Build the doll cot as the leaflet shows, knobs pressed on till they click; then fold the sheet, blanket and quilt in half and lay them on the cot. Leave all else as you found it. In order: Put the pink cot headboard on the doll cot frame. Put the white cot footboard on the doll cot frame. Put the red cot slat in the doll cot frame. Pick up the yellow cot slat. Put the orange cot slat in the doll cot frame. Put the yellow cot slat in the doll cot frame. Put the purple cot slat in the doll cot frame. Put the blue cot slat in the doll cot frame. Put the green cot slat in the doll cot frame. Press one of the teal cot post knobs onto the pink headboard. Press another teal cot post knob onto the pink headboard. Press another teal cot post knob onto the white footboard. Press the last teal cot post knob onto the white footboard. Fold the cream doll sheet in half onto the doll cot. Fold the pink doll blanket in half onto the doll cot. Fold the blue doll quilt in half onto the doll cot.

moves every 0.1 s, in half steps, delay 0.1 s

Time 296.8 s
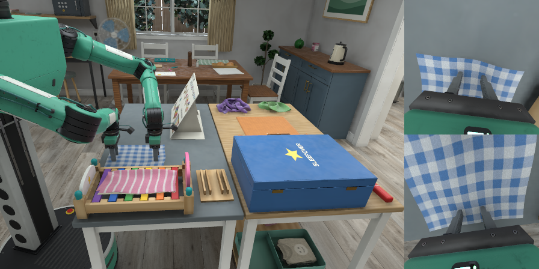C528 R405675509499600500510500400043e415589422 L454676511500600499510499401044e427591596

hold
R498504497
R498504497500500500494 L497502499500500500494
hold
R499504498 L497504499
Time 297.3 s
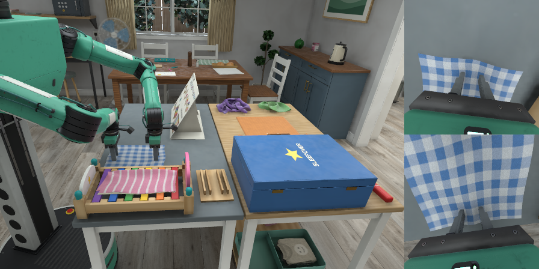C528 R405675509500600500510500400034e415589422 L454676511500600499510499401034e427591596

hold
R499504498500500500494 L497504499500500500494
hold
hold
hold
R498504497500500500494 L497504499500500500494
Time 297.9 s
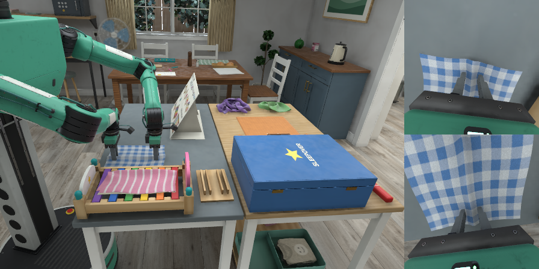C528 R405675509500600500510500400029e415589422 L454676511500600499510499401029e427591596

hold
hold
hold
R499502498499500498494 L497504499500500500494
hold
R499504498
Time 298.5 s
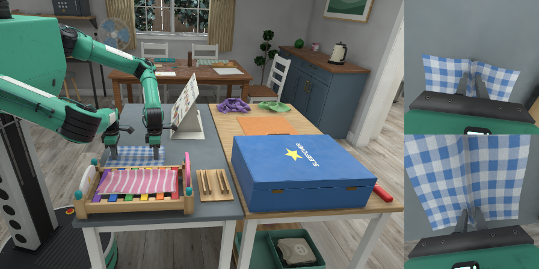C528 R405675509500600500510500400018e415589422 L454676511500600499511499401019e427591596

hold
R499504498500500500495 L497502499500500500494
L497504499
R498504497
hold
R498504497500500500495 L499504498500500500496
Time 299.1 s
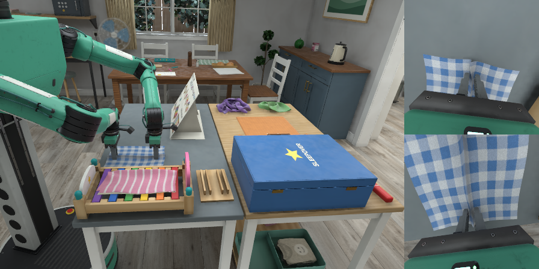C528 R405675509500600500510500400014e415589422 L454676511500600499511499401014e427591596

hold
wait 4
R499500498500500500495 L497500499500500500495
R499498498500500500495 L497498499500500500495
hold
hold
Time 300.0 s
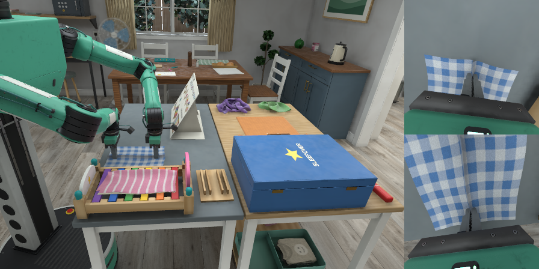C528 R405675509499600500510500400003e415589422 L454676511500600499511499401003e427591596

hold
hold
L499498498
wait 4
R497500499
hold
hold
R497490499 L497490499
R497480499 L497480499
R496470498 L499468498
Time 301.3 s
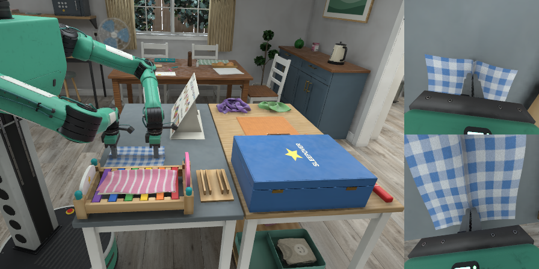C528 R405674509500600500510500400003e415588422 L454674511500600499511499401003e427591596

R496462498 L499460498
R499450498 L499448498
R500442500 L497442499502500499500
R497438499 L497438499
R497436499 L499436498
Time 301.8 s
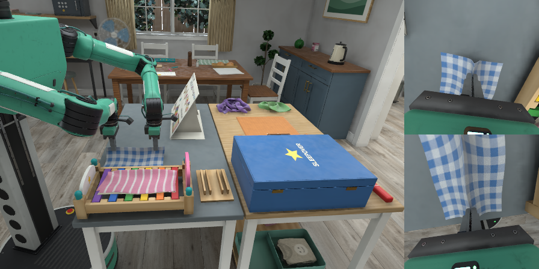C528 R405662509500600500510500400003e417582421 L453662511500600499511499401003e428587599

R499438498499500498500 L499438498
R497438499 L498438497
R498438497 L499438498e510470501
R500440496 L500438496503502501500
R503446489 L504444491
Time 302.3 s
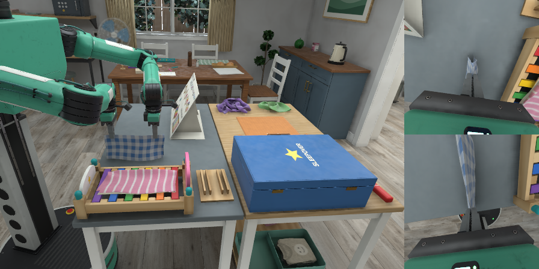C528 R405646509500600500510500401003e420573419 L454646511500600500510500401003e429580600

R510450482 L508450481
R517456474 L516456472
R522462463 L522460466
R526466459 L526464459
R527468456 L527466456
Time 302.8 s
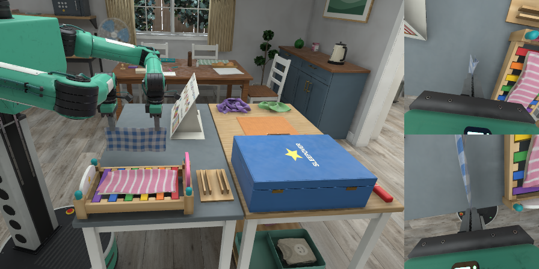C528 R410634502500600500510500401003e421565413 L458634505500600501510501400003e434575596

R528468458 L529468455
R528468458 L528468458
R526470459 L526470459
R523472461 L524472462
R521476464 L520476467
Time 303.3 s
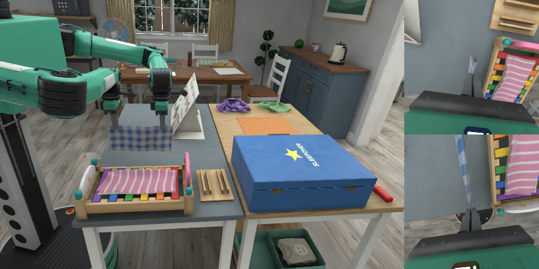C528 R417626492500600500510500401003e419559401 L466626493500600501510501400003e440572584

R518480471 L517478474
R511486479 L513482478499500498500
R508490486 L508488486
R503494493 L502494492
hold
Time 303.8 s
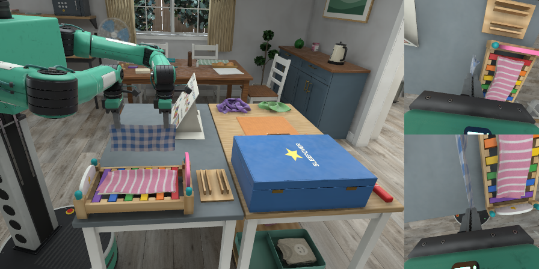C528 R421623486500600500510500401003e417556394 L470622488500600500509500400003e443570578

R497498499
hold
hold
hold
hold
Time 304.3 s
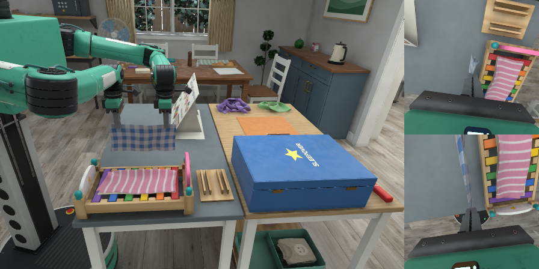C528 R421622486500600500510500401003e417555394 L470622488500600500509500400003e443570577

hold
hold
hold
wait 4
R498498489 L498498489
R499498479 L501498478
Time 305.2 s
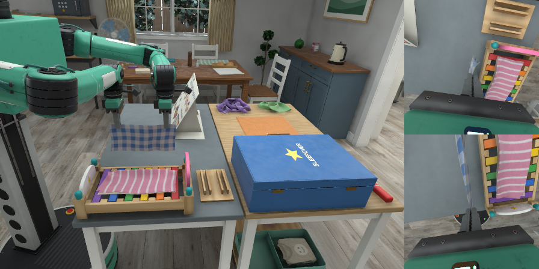C528 R421622486500600500510500401003e417555394 L470622488500600500510500400003e443570577

R502498464 L502498464
R502498452 L503498454
R503498442 L503498442
R505498434 L505498434
R505500430 L505498430
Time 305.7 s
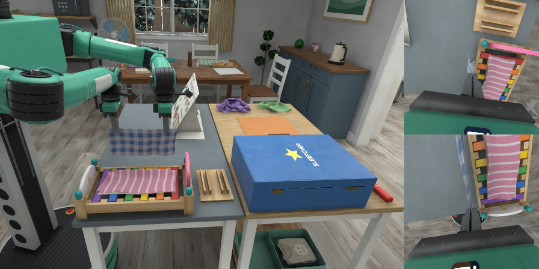C528 R423622474501600500510500401003e414555384 L471622476500600500509500400003e445571568

R504500428 L505498430
R504498428 L505498430
R505498430498500501500 L506498431
R506500431 L507498430
R504500432 L507498430
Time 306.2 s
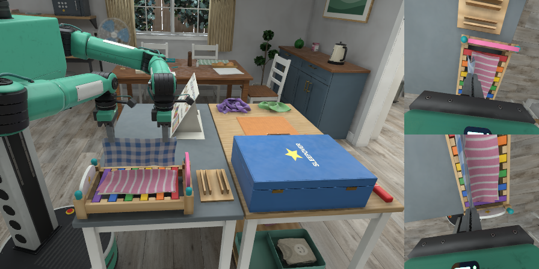C528 R424622455500600500510500401003e404554368 L472623458500600501510501400003e447571550

R506500431 L506500431
R506502431 L506502431
R504506432 L505506434
R505510434 L505510434
R504516440 L506514440
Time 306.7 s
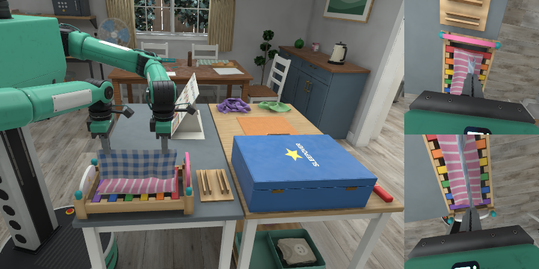C528 R426624437500600500510500401003e392553354 L474624439500600501510501400003e446570530

R505518446 L506518448
R504518456 L505518457
R503518466 L503518466
R500514477 L500514477
R498510485 L501510486
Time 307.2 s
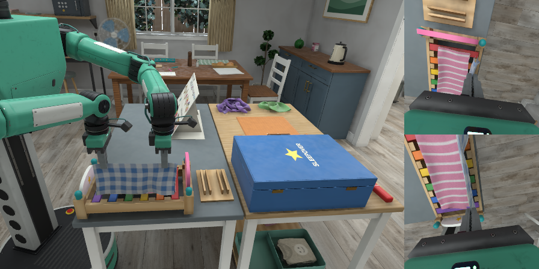C528 R428629424500600500510500401003e382555346 L475629426500600501509501400003e442570515

R498504492 L500504493
hold
hold
hold
hold
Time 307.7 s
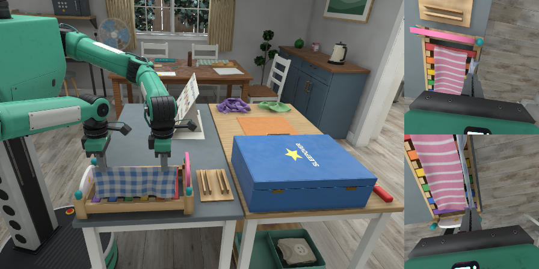C528 R428630422501600500510500401003e381556344 L476630424500600500509500400003e441571512

hold
R499500505498500501500 L499500505497500499500
R499504510496500500500 L497502511496500500500
R498508515493500500500 L499506517493500500500
R495508519490500499500 L498510520492500498500
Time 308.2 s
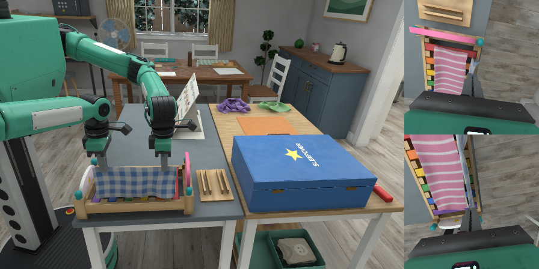C528 R428631423500600498510498401003e382556345 L475631425500600498509498400003e441572514

R494512522489500497500 L496512524489500497500
R496514524487500498500 L494514525487500498500
R495516526486500499500 L495516526486500499500
R497514525486500499500 L497516525486500499500
R496514524487500498500 L497516525486500499500
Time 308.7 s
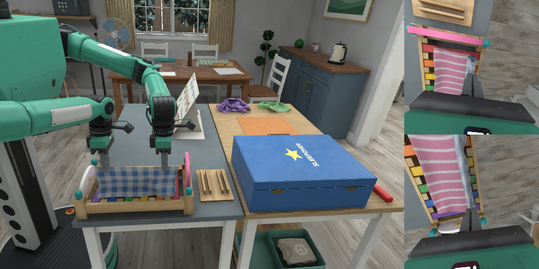C528 R427635429501599487510487401003e390557352 L475635431502599487510487401003e444576526

R496514524487500498500 L496514524486500499500
R494514522485500498500 L497514523487500498500
R496514521485500498500 L497516523486500497500
R497516523487500498500e533502539 L496514521485500498500
R496516524487500498500 L494514522486500499500
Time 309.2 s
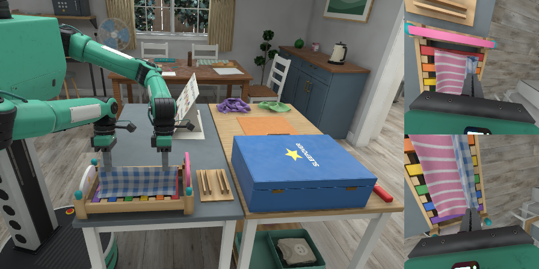C528 R427639434503597475510474404003e399559362 L475639437503597475509475404003e444582539

R494514522486500499500 L494516522487500498500
R496512521486500499500 L496514521487500498500
R496514521486500499500 L496514521486500499500
R496516521486500497500 L497514523485500498500
R496516521486500497500 L496516524485500498500
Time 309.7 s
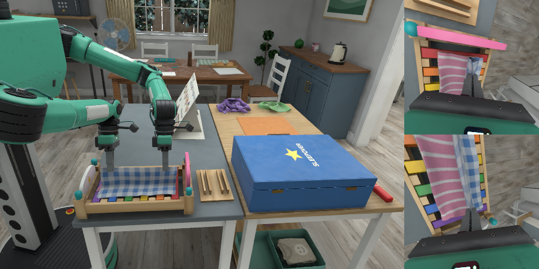C528 R426644440504593463509462408003e407561373 L474643442504593463509463408003e442588550

R494514522487500498500 L494514522486500499500
R494512522486500499500 L494514522487500498500
R497514523486500499500 L496514521487500498500
R497514525487500498500 L496516524487500498500
R494516525487500498500 L496514524486500499500
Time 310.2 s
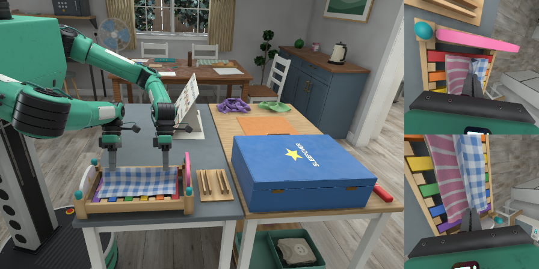C528 R426648446505587451509451413003e413565386 L474648448505587452509452413003e439594562

R494514525486500497500 L495516526486500499500
R496514528486500497500e519502563 L495514526485500498500
R495514526487500498500e520488565 L495514526487500498500
R496512524487500498500e516492558 L495512526487500498500
R496510521490500499500 L493510520490500499500
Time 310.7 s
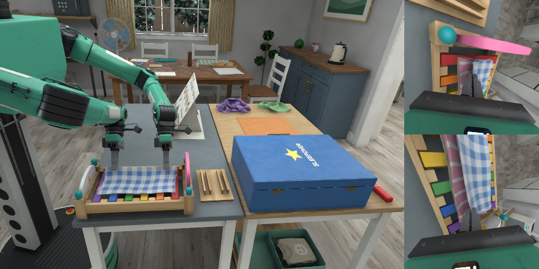C528 R425652453506581441508441420003e418566401 L473652455506581441508441420003e433599572

R496508516493500500500 L496508516492500498500
R497506511495500499500 L497506511495500499500
R497504507 L496504509496500500500
R498502504497500499500
hold
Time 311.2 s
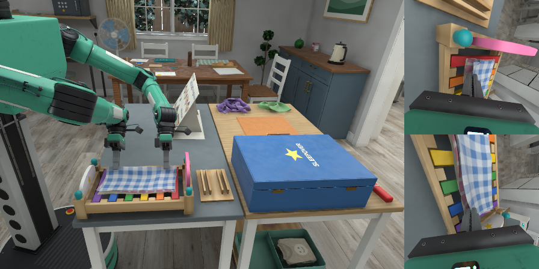C528 R424654456507577436507436423003e420568409 L472654459506577436508436424003e430601579

L499498498
R497498499
hold
hold
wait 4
R498496497500500500516 L498494497500500500516
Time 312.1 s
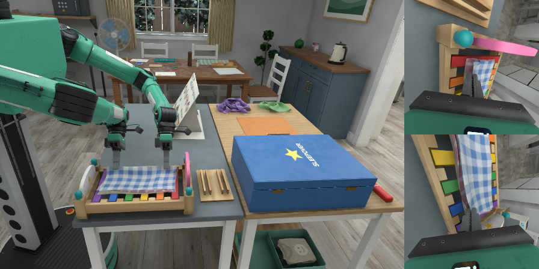C528 R424654457507576436507436424003e420568410 L473654459506577436508436424003e430601579

R499492494 L497492495
L497492495
hold
hold
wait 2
R496492509502500499500 L496492509502500499500
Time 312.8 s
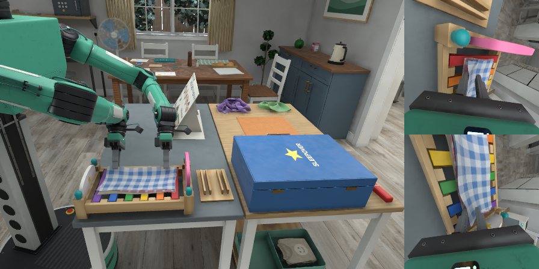C528 R424653456507576436508436424019e420567409 L473653458506577436508436424019e430601578

R494486522504500500503e506480518 L496486521503500498503
R494478534505500501500e507476524 L494478534504500500500
R495472538507500500508e504488514 L493474539508500502505
R493468535514500501500e500490493 L493468535515500502500
R494464525523500503505 L495464526522500501505
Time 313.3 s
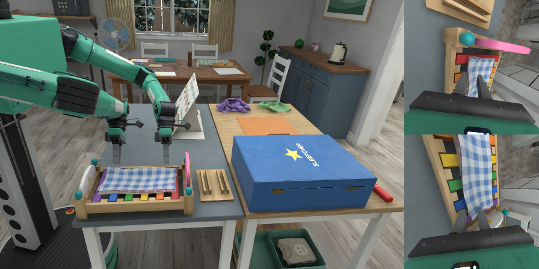C528 R424649463507579439508439421027e421564413 L472650465506579439508439421026e430598583

R497462518527500502500 L497460518527500502500
R496462516527500502506 L496460516528500504506e531454482
R490462522528500504500 L492460521528500504500
R483460531528500504507 L486458532527500502507
R476456545524500502500 L477454544524500502500
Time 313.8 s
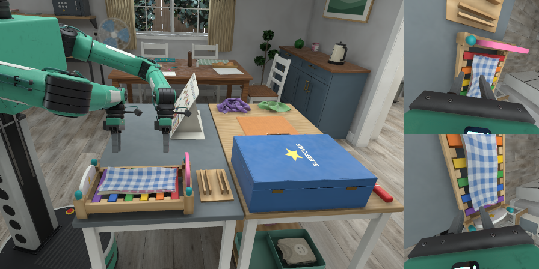C528 R423640469505591459509458410038e420560404 L471640471504591458509458410037e436587582

R468454559522500501507 L470452555523500503507
R464454564520500502500 L466452564521500504500
R462454565521500504507 L466452567521500504507
R464454564521500504500 L466452564523500503500
R463454562520500502506 L465452563523502503506
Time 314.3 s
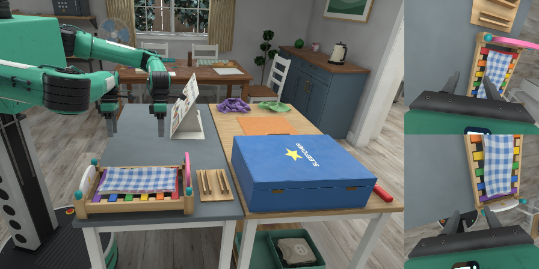C528 R415628484503598478510478403059e420558405 L464628486503597478510477403058e437577588

R463456559520500502500 L466454560520500502500
R466458556518500503504 L468456556518500503504
R470464548515500502500 L472462547515500502500
R477470539514500501500 L479470538514500503500
R482478529510500501500 L484478528511500503500
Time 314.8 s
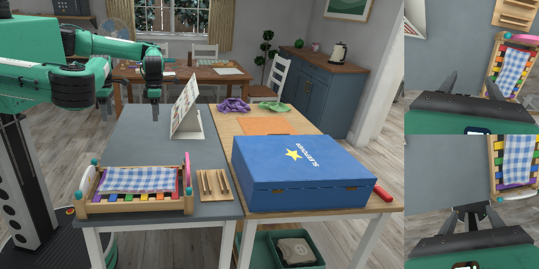C528 R407617499501600494510494401069e421557411 L457617502501600494510494401068e435569596

R485484518507500500500 L488482519507500500500
R492490510 L492490510
hold
L497498499
hold
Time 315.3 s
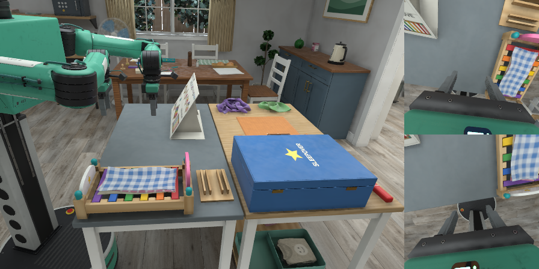C528 R404614504500600500510500401069e422557413 L455614507501600500510500401068e435566598

hold
L496498498
hold
hold
hold
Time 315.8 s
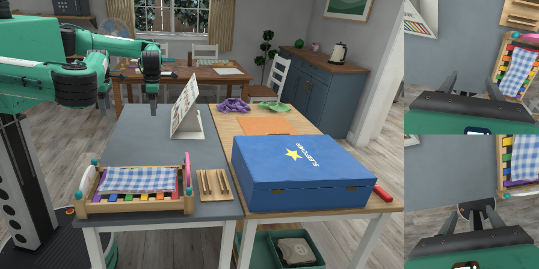C528 R404614504500600500510500401069e422557413 L454614507500600500510500401068e435566598

hold
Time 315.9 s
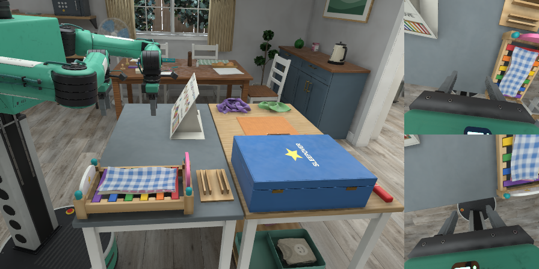C528 R404614504500600500510500401069e422557413 L454614507500600500510500401068e435566598

hold
hold
hold
hold
hold
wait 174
done
